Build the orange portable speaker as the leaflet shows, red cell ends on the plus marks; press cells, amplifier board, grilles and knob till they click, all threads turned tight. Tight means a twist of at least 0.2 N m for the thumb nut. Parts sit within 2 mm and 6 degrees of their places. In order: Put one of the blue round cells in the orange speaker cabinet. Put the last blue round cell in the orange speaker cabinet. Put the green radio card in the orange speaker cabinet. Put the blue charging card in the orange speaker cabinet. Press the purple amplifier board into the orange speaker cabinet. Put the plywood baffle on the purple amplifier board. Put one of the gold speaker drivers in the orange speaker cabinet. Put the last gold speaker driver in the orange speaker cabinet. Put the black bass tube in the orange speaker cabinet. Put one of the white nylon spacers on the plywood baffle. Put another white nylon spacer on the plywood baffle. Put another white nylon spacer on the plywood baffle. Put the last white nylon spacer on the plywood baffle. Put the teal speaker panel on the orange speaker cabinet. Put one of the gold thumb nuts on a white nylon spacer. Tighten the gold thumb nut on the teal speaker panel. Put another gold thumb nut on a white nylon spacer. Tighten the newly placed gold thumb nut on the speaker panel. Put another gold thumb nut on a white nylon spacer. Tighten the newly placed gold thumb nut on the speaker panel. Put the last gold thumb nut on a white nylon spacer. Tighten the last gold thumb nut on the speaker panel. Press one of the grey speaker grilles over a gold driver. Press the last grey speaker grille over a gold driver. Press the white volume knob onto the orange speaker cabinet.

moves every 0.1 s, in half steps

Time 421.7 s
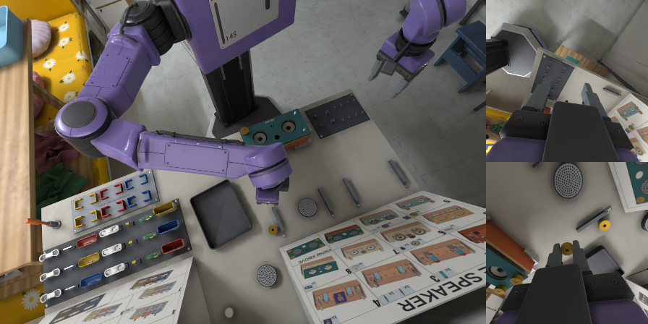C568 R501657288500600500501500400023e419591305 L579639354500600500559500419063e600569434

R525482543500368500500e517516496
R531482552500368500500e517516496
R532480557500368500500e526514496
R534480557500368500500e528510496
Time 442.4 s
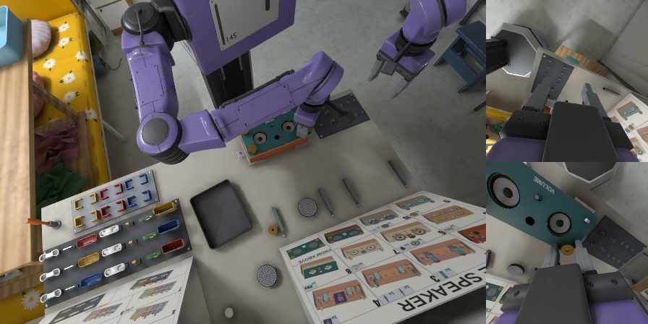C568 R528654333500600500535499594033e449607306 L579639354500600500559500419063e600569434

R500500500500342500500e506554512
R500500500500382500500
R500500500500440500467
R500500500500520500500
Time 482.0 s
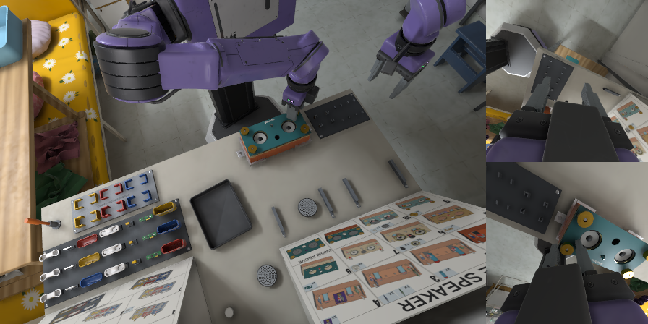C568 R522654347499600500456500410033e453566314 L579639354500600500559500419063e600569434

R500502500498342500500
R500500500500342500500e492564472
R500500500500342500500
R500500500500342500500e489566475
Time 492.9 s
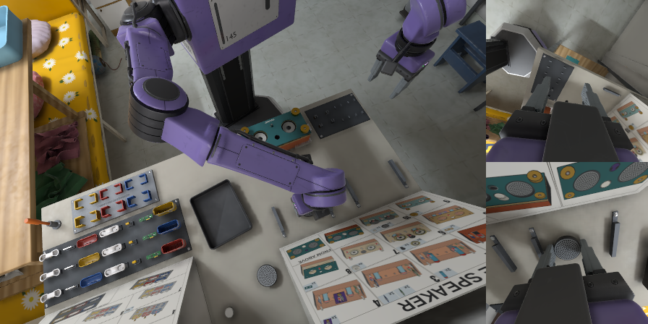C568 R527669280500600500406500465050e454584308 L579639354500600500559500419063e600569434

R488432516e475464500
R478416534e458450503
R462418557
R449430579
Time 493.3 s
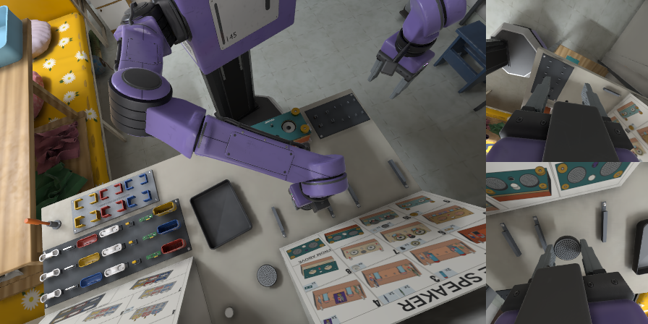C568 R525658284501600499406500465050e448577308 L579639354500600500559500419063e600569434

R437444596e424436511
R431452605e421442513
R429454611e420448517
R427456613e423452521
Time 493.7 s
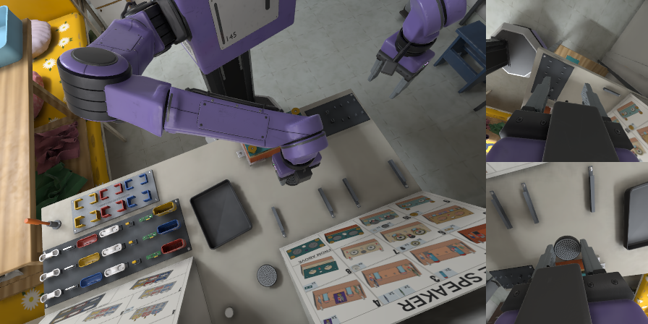C568 R515649299501600499406500465050e436567310 L579639354500600500559500419063e600569434

R427458614e427456524
R427460613e428460527
R429468611e435466526
R433482604e443474524
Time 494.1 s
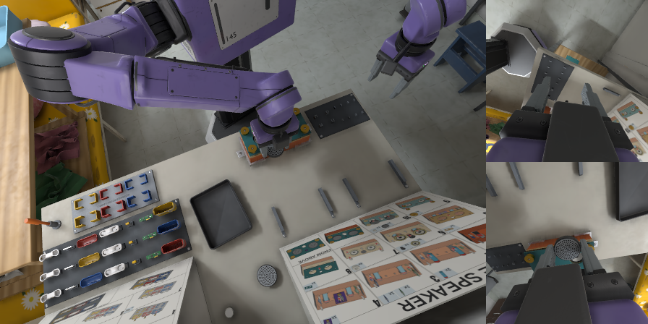C568 R504643316501600499406500465050e424560314 L579639354500600500559500419063e600569434

R443516586e464490512
R456546566e484504500
R472560541
R485554521
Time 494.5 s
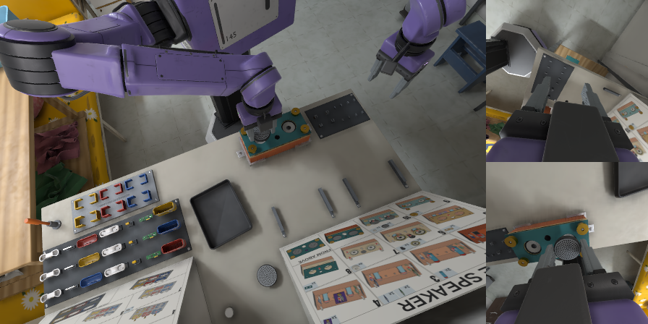C568 R496647328500600499406500465050e420560316 L579639354500600500559500419063e600569434

R494536509
hold
hold
hold
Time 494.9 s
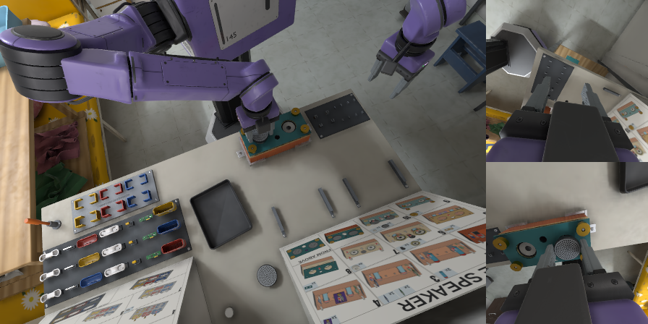C568 R496652329500600500406500465050e421561315 L579639354500600500559500419063e600569434

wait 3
R502500500
R502504498
R502508498
R500512498
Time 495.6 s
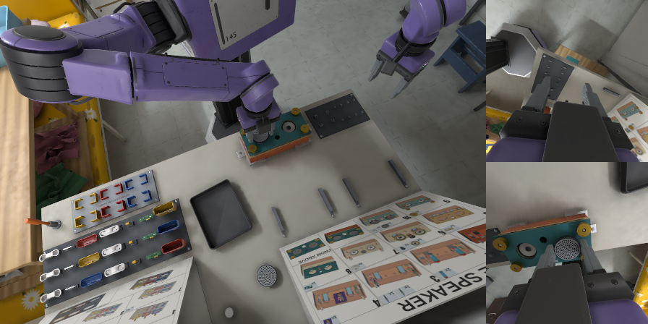C568 R496652329500600500406500465050e422561314 L579639354500600500559500419063e600569434

R500514500
R500514500
R500514500
R500514500
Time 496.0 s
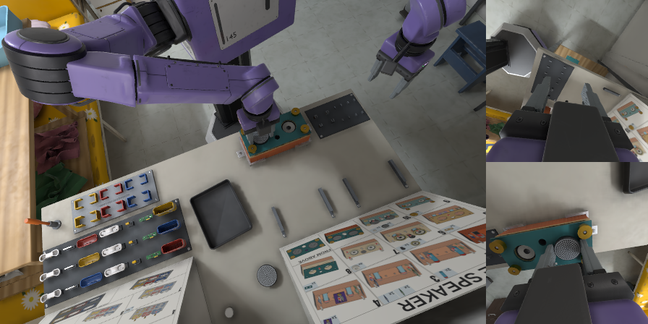C568 R496654329500600499406500465050e423561314 L579639354500600500559500419063e600569434

R500516500
R500520500
R500522500
R500522500
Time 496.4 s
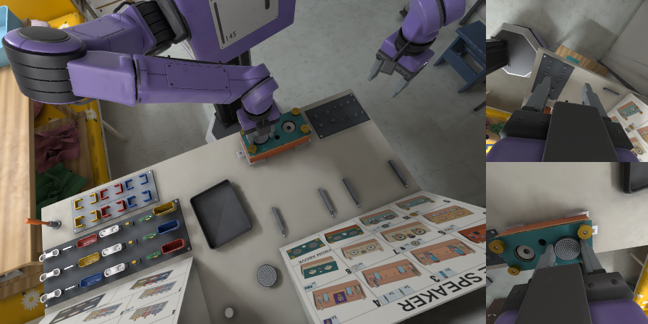C568 R496654329500600499406500465050e423561314 L578638354500600500559500419063e600569434

hold
R500502498
hold
hold
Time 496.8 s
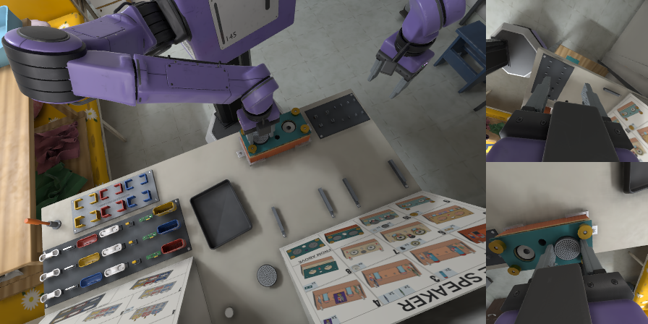C568 R496654329500600499406500465050e423561314 L579639354500600500559500419063e600569434

hold
hold
hold
R500500500500500500510
R500496500500500500509
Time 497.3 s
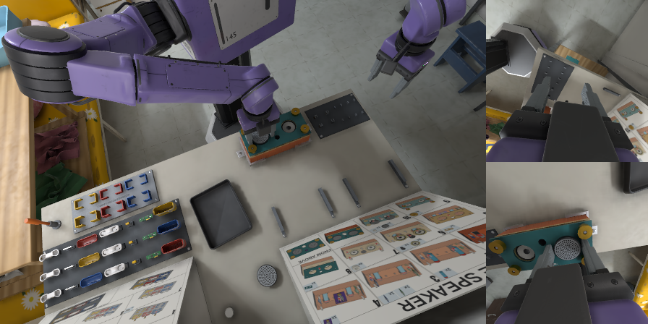C568 R496654329500600499406500465060e423561314 L579639354500600500559500419063e600569434

R500480500
R498458498
R501440480
R500434457500496500500e465494510
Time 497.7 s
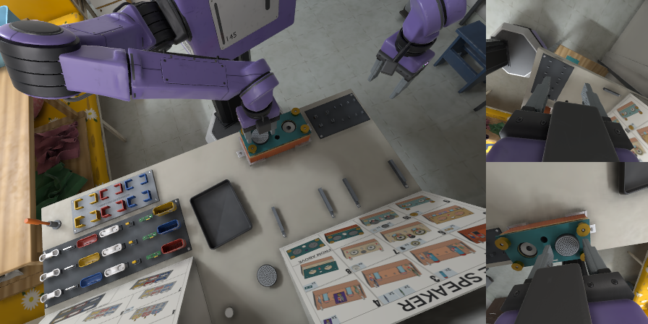C568 R496650328500600499406500465059e421559316 L579639354500600500559500419063e600569434

R499450432498478498500e459516499
R497472413497458495500e456538486
R498496393495446493500
R497508378495442493505
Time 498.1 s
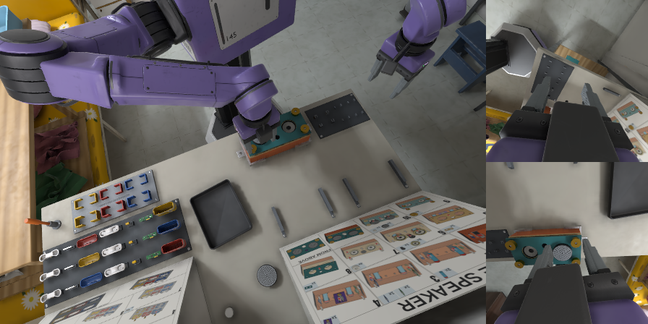C568 R496643316503600499414502450059e414563315 L579639354500600500559500419063e600569434

R497516368494444492500
R496518364494444492500
R495518359494444492500e486556480
R495518359494444490500
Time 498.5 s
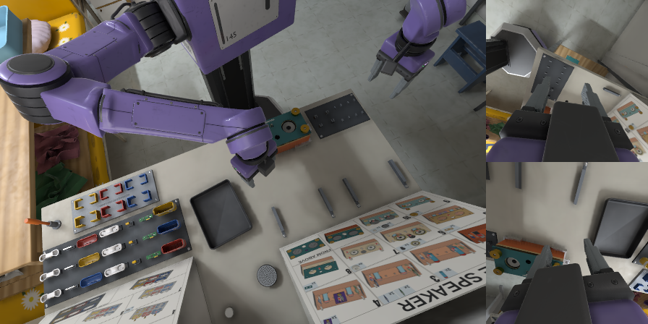C568 R496646296508600498433504426064e411571312 L579639354500600500559500419063e600569434

R495518359494444490500
R495520359494444492500
R497520362494444492500
R497518362492444492500
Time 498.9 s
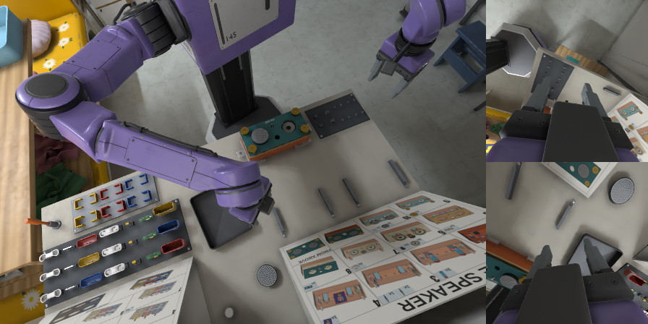C568 R495649274512599499459504409064e413578308 L579639354500600500559500419063e600569434

R497518362492444490500e540548478
R499518362492444490500
R499518369492440490500
R501520379492440490500
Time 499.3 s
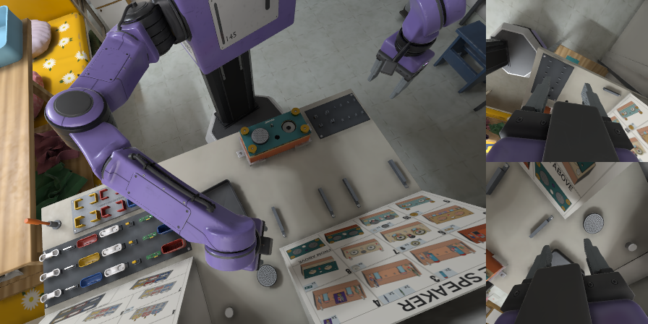C568 R494651252517598501489503401064e421586305 L579639354500600500559500419063e600569434

R505530399494452492500
R509542418
R512548447497486497500
R513546470
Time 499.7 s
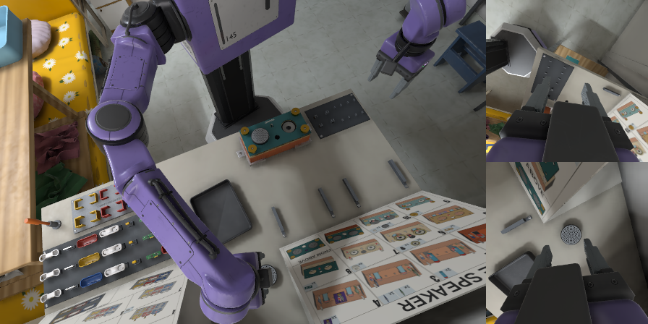C568 R495657238520598503509501400064e433593303 L579639354500600500559500419063e600569434

R511532488
hold
hold
R502502498
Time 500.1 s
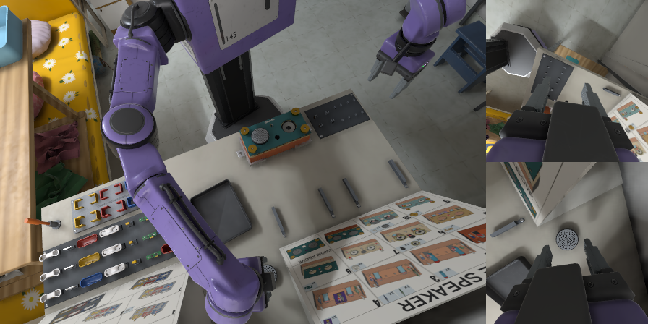C568 R496661237520598502510500401064e436595303 L579639354500600500559500419063e600569434

hold
hold
hold
hold
R504518501
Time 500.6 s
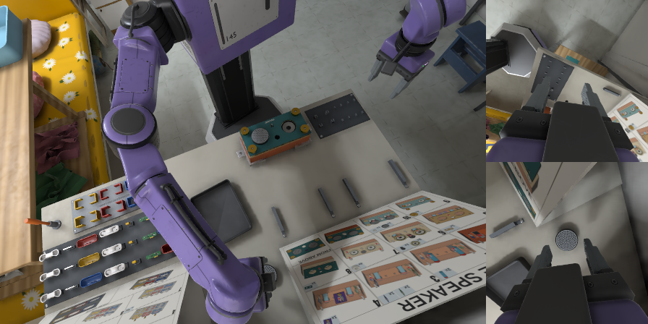C568 R496661237520598502510500401064e437595303 L579639354500600500559500419063e600569434

R508536502500502500500
R510548500
R510544500
R506532499
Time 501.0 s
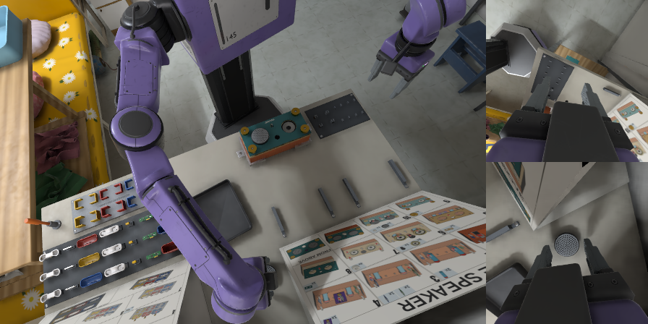C568 R497667237520598502509500400064e439598303 L579639354500600500559500419063e600569434

hold
R502506500
hold
hold
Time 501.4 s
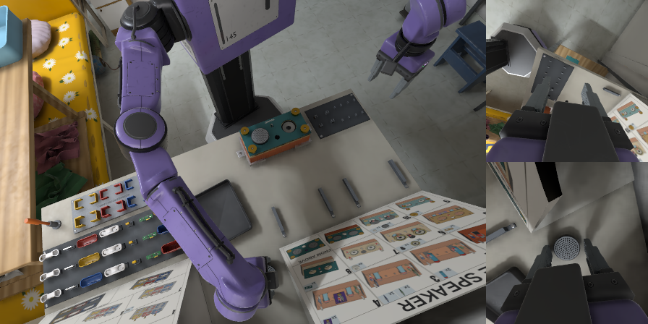C568 R498669237520598502509500400064e440599303 L579639354500600500559500419063e600569434

R500500500500500500460
R500500500500500500460
R500500500500500500460
R500500500500500500490
R500500500500500500490
R500500500500500500490
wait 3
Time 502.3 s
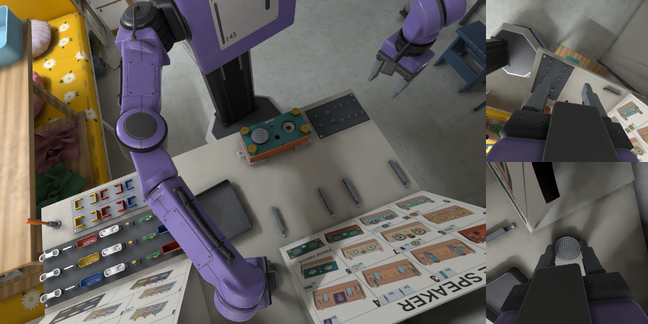C568 R498669237520598502509500400050e440599304 L579639354500600500559500419063e600569434

hold
R493478503
R485456505
R472436522e433462497
R465430547
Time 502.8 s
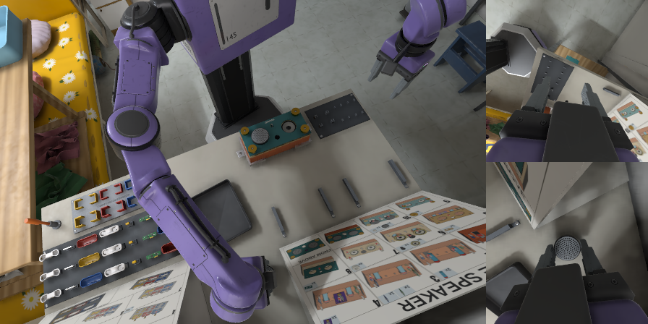C568 R496664237520598502509500400050e436596303 L579639354500600500559500419063e600569434

R465438582
R473450611
R492462632502494500500
R512470642504490501500e424474519
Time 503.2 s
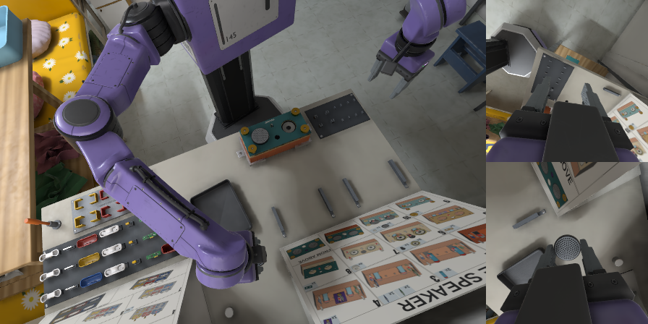C568 R492656251521598501509499400050e418588305 L579639354500600500559500419063e600569434

R530472646504486501500e447480517
R540474649502486500500e464482512
R544474648502486500500e479480510
R544474648502486500500
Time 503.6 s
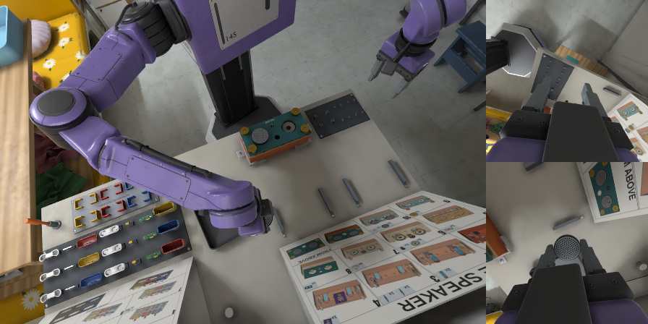C568 R497651274520598503516499401050e411585307 L579639354500600500559500419063e600569434

R544474648502486500500
R545474646502488500500
R545474646502488500500e516474502
R544474648502488500500
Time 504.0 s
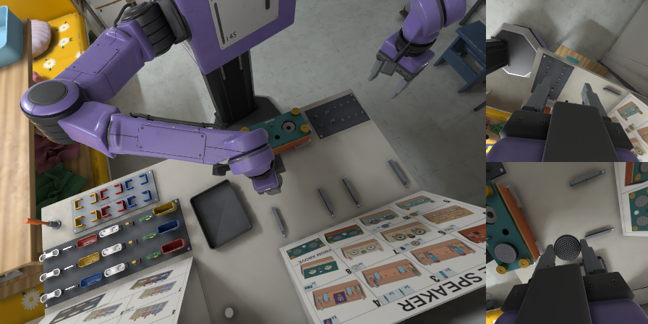C568 R504647296520598504523499403050e411581308 L579639354500600500559500419063e600569434

R544474648502486500500
R545476646502486500500
R543478643502484500500e553464500
R541484637502484498500e561468502
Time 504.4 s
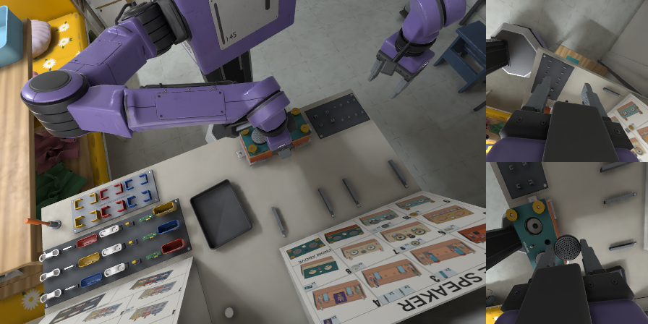C568 R511643319519598506530500405050e418575308 L579639354500600500559500419063e600569434

R536508619e562482498
R529536597e561496495
R520552564e547510492
R510554535500498500500
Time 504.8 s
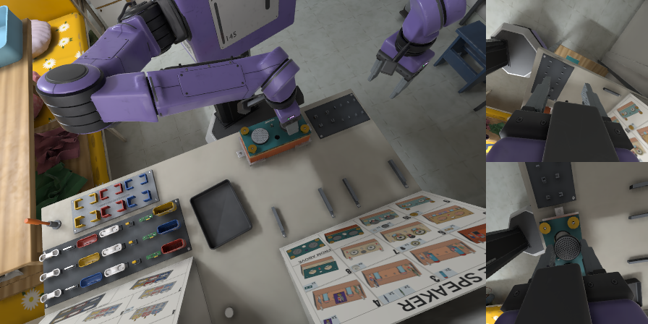C568 R516647335519598507534500406050e428573308 L579639354500600500559500419063e600569434

R505538515
hold
hold
hold
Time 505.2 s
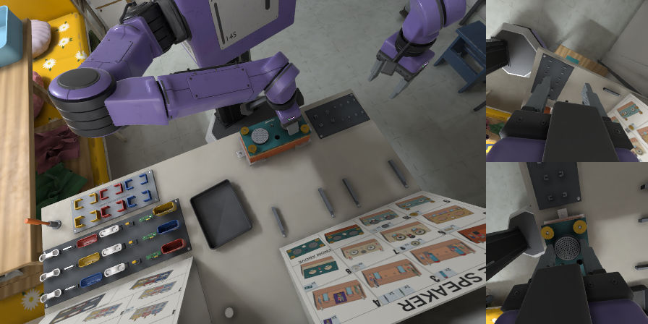C568 R517651337519598507535500406050e430575307 L579639354500600500559500419063e600569434

hold
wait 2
R500502500
R500506500
R500510500
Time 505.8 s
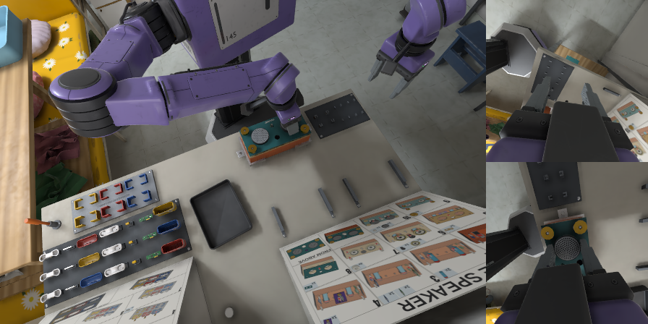C568 R517652337519598507535500406050e430575307 L579639354500600500559500419063e600569434

R500512500
R500512500
R500512500
R500514500
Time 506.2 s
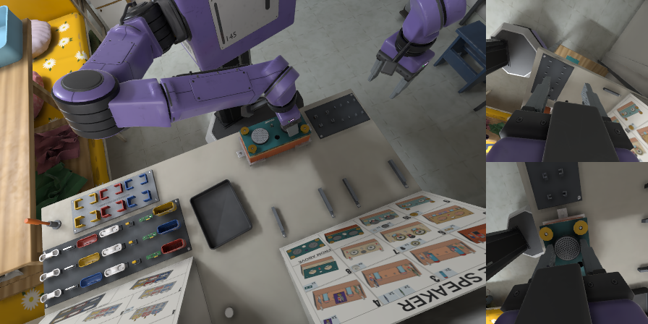C568 R517654337519598507535500406050e431575307 L579639354500600500559500419063e600569434

R500514500
R500518500
R500522500
R500522500
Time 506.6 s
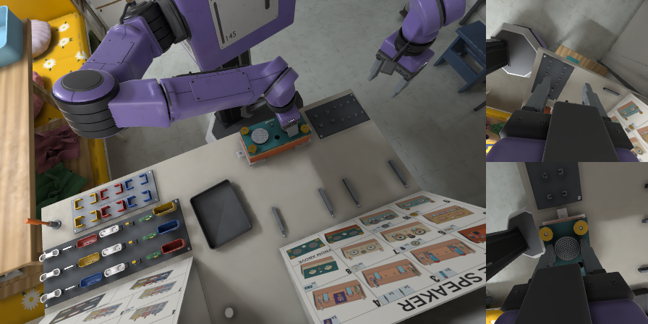C568 R517654337520598507535500406050e431576307 L578638354500600500559500419063e600569434

R500522500
hold
R500502498
hold
hold
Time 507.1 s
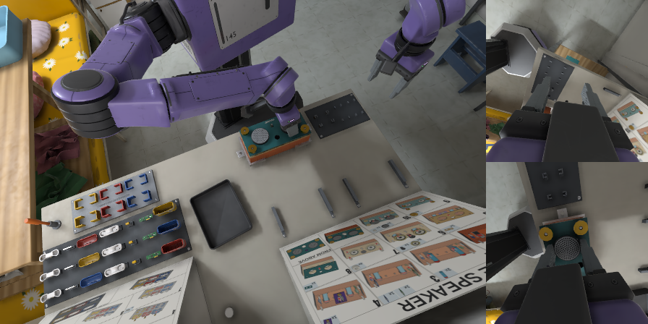C568 R517654337520598507535500406050e430575307 L579639354500600500559500419063e600569434

R500502500500500500500
hold
hold
R500500500500500500510
R500496500500500500509
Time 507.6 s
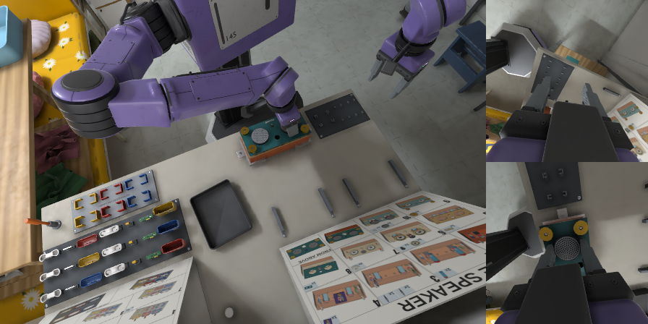C568 R517654337520598507535500406060e431575307 L579639354500600500559500419063e600569434

R498478498
R496458491
R488446471500504500500
R480448446500510500500
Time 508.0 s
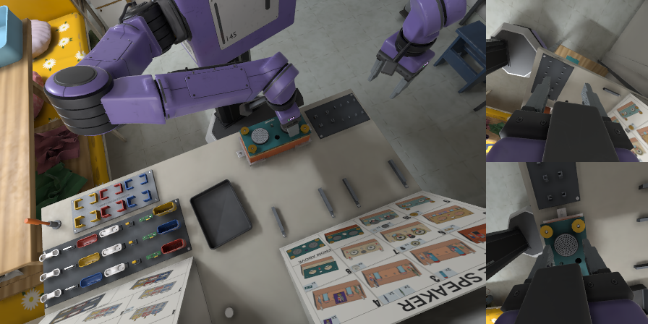C568 R517649336520598507535500406059e428573308 L579639354500600500559500419063e600569434

R471466421498530500500e439496507
R464484406498550498500e435504508
R458500390497564497500e433510507
R454506379497566497475e432512509
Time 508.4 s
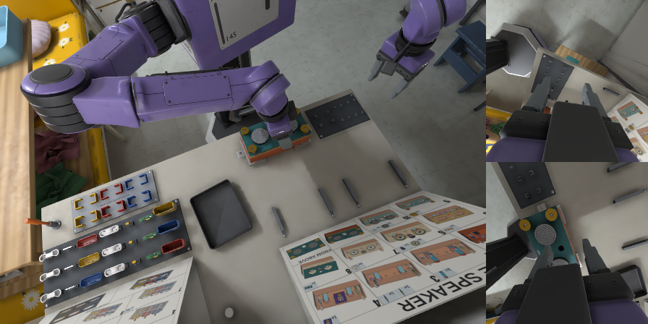C568 R511645322522598502514499401059e419573309 L579639354500600500559500419063e600569434

R450510369497564497500e437520508
R448512367497562497500
R447512365498562498500
R447512365497564497500
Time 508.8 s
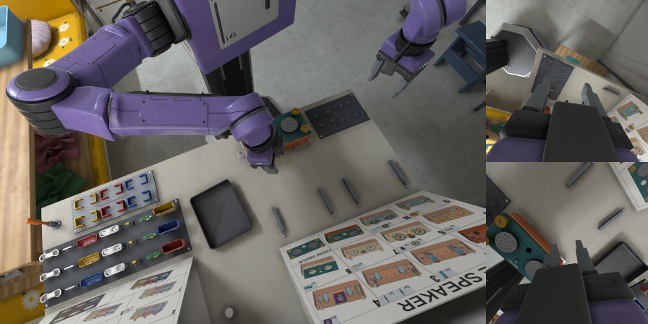C568 R504647302523597493480498402034e409576310 L579639354500600500559500419063e600569434

R447512363497564497500
R449512363497564497500e479514503
R449512365497562497500e487514501
R447512365497562497500e494512499
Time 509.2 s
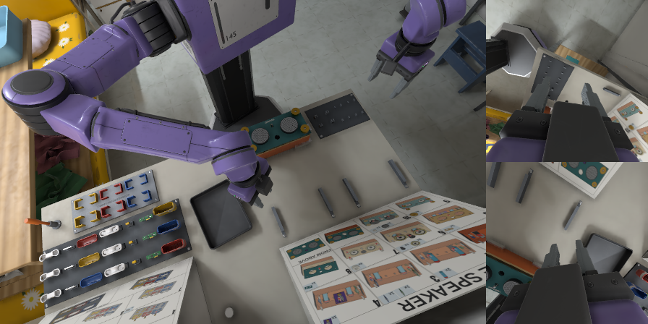C568 R496649281521597485448498415034e405578311 L579639354500600500559500419063e600569434

R447512365497562497500e503508497
R449510365497562497500e512504494
R449510365497562497500e521506490
R449510365497562497500
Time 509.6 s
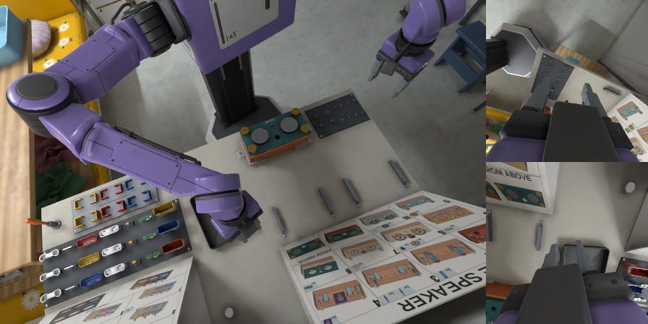C568 R487651260516596478423498436034e406579310 L579639354500600500559500419063e600569434

R449510363497562497500
R451510366497562497500
R452510370495566497500
R456512377495566497500
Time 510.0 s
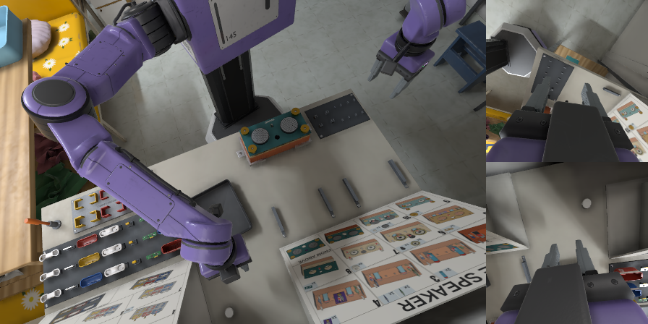C568 R479652239509596473406499466034e413580308 L579639354500600500559500419063e600569434

R464520389495554497500e566526480
R471530403497536497500e564540480
R482536428e551544483
R491538451498508500500
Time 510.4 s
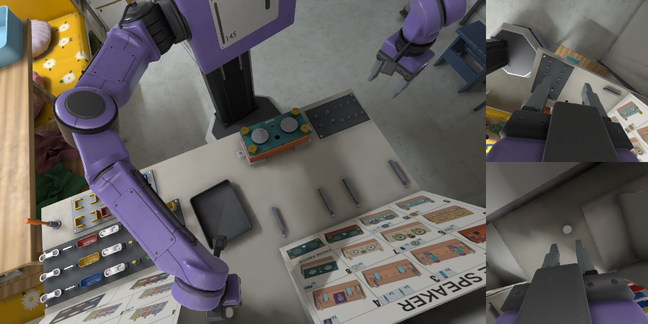C568 R474656223503595470401500490034e423585305 L579639354500600500559500419063e600569434

R498528473
hold
hold
hold
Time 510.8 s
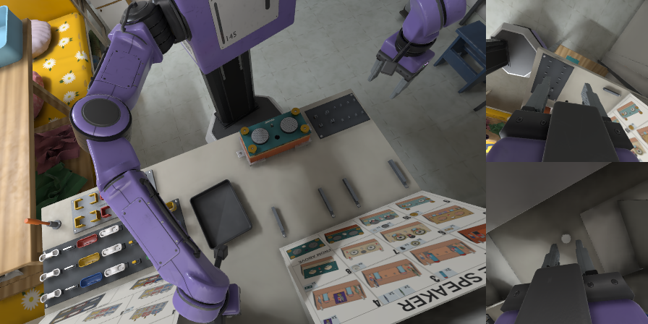C568 R473660219502595470400500491034e427588304 L579639354500600500559500419063e600569434

hold
R502502500
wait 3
R501510496
R502524492
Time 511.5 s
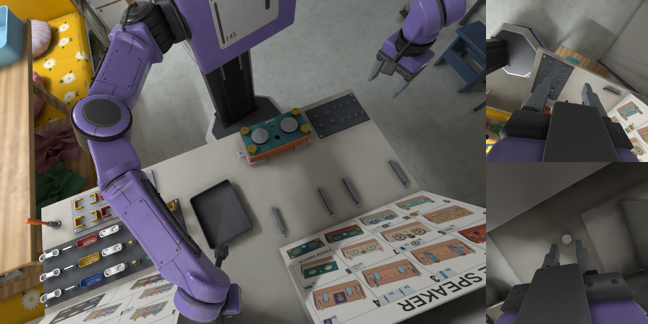C568 R474660219502595469400500491034e427588304 L579639354500600500559500419063e600569434

R503540488
R503548486
R503546486
R503536488
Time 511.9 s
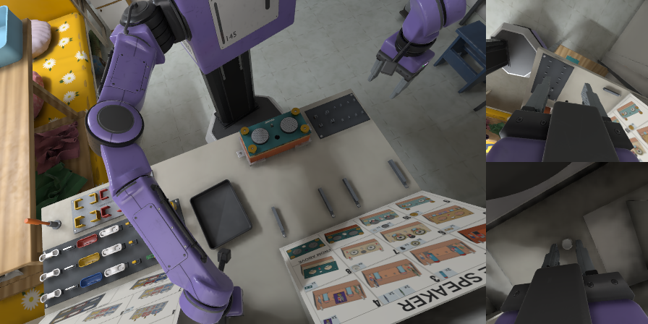C568 R474667217502595470400500491034e431592303 L579639354500600500559500419063e600569434

hold
hold
R500504498
R500502500
